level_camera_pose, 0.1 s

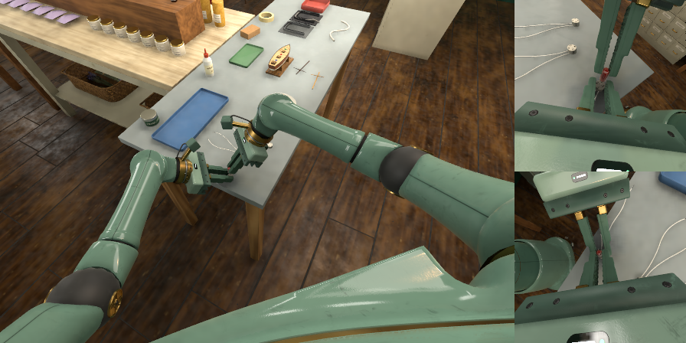R -69 537 376, -53 84 -15, -29 -1 96, 9. L -87 572 371, 80 55 25, 30 1 -95, 16. Camera 587, 0 83 56, 100 0 0
R483634344447584485471499596009 L478643343580555525530501405016

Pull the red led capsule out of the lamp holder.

R483634344448584484470499595000 L478643343580555525530501405000
